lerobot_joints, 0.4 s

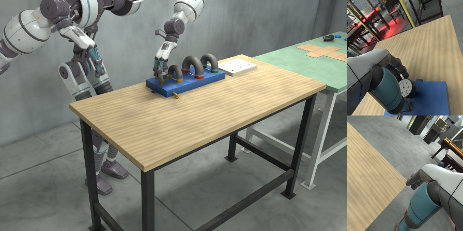R joints 2 62 53 132 74 -92 19, 461 -520 1129, 0 0 -100, 100 0 0, 119, tips 21 -14 152, 30 130 154, 6 130 155. L joints 135 37 -131 132 64 -23 29, 479 -16 946, 0 -1 -100, -22 97 -1, 56, tips 21 -20 153, 34 -96 155, 9 -96 155. Torso joints 471. Base. Camera 1453 -1442 1640, -47 74 -48, 84 54 2
{"right_j1.pos": 1.5, "right_j2.pos": 62.4, "right_j3.pos": 53.3, "right_j4.pos": 132.1, "right_j5.pos": 73.8, "right_j6.pos": -92.5, "right_j7.pos": 18.6, "right_grip.pos": 100, "right_thumb_x.pos": 21.3, "right_thumb_y.pos": -13.6, "right_thumb_z.pos": 151.9, "right_index_x.pos": 30.0, "right_index_y.pos": 129.6, "right_index_z.pos": 153.6, "right_middle_x.pos": 5.7, "right_middle_y.pos": 130.3, "right_middle_z.pos": 154.5, "left_j1.pos": 135.5, "left_j2.pos": 37.5, "left_j3.pos": -130.6, "left_j4.pos": 132.4, "left_j5.pos": 64.4, "left_j6.pos": -23.2, "left_j7.pos": 29.4, "left_grip.pos": 47, "left_thumb_x.pos": 21.3, "left_thumb_y.pos": -19.7, "left_thumb_z.pos": 153.3, "left_index_x.pos": 33.6, "left_index_y.pos": -96.0, "left_index_z.pos": 154.8, "left_middle_x.pos": 8.8, "left_middle_y.pos": -96.0, "left_middle_z.pos": 154.7, "t1.pos": 471.1, "forward.pos": 0.0, "left.pos": 0.0, "turn_left.pos": 0.0}

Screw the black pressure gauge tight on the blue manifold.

{"right_j1.pos": 1.5, "right_j2.pos": 62.3, "right_j3.pos": 53.3, "right_j4.pos": 132.1, "right_j5.pos": 73.8, "right_j6.pos": -92.5, "right_j7.pos": 18.5, "right_grip.pos": 100, "right_thumb_x.pos": 21.2, "right_thumb_y.pos": -13.5, "right_thumb_z.pos": 151.9, "right_index_x.pos": 30.0, "right_index_y.pos": 129.5, "right_index_z.pos": 153.6, "right_middle_x.pos": 5.7, "right_middle_y.pos": 130.2, "right_middle_z.pos": 154.5, "left_j1.pos": 130.4, "left_j2.pos": 40.4, "left_j3.pos": -125.0, "left_j4.pos": 134.3, "left_j5.pos": 55.8, "left_j6.pos": -31.3, "left_j7.pos": 40.9, "left_grip.pos": 47, "left_thumb_x.pos": 21.4, "left_thumb_y.pos": -19.8, "left_thumb_z.pos": 153.3, "left_index_x.pos": 33.3, "left_index_y.pos": -96.3, "left_index_z.pos": 154.8, "left_middle_x.pos": 8.8, "left_middle_y.pos": -96.4, "left_middle_z.pos": 155.2, "t1.pos": 471.1, "forward.pos": 0.1, "left.pos": 0.2, "turn_left.pos": 0.0}
